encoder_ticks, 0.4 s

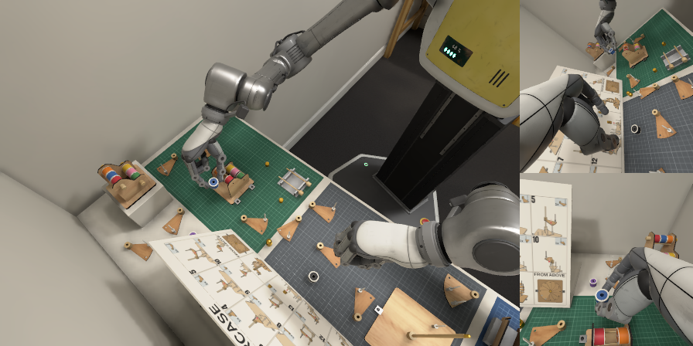R joints 31 31 -22 105 34 -70 54, 711 -174 125, 8 48 -87, 100 -8 4, 10, tips 15 31 134, 17 67 135, 7 47 74, -11 44 66. L joints 37 56 -41 134 46 -67 18, 568 159 173, 24 3 -97, -59 80 -12, 24, tips 14 -23 134, 16 -79 135, 7 -47 80, -11 -44 72. Torso joints 748. Base. Camera 773 181 737, -24 -43 -87, -84 55 -4
2401,2398,1797,3247,2439,1246,2657,10,15,31,134,17,67,135,7,47,74,-11,44,66,2464,2688,1581,3578,2568,1287,2248,24,14,-23,134,16,-79,135,7,-47,80,-11,-44,72,748,0,0,2048

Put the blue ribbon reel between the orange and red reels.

2427,2429,1710,3307,2328,1142,2645,0,15,35,133,17,63,134,7,47,74,-11,44,66,2465,2687,1581,3577,2567,1286,2248,24,14,-23,134,16,-78,135,6,-47,80,-11,-44,72,748,0,0,2048
